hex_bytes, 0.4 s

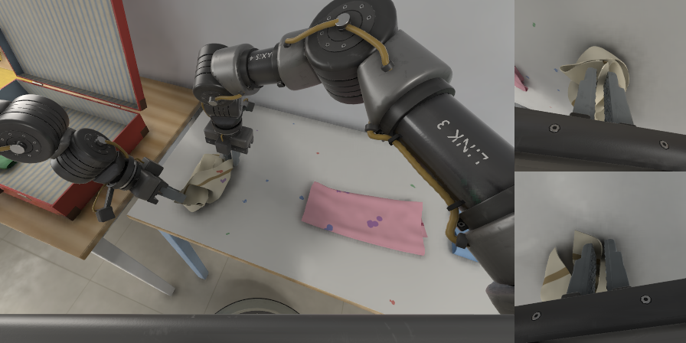R -69 546 420, 0 100 0, 94 0 -35, 12. L -186 510 287, 52 85 11, -68 34 64, 11. Base. Head 0 55. Camera 566, 0 82 57, 100 0 0

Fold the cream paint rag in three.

80680A7F6800800800DCD800800800800800800E70800800800800800
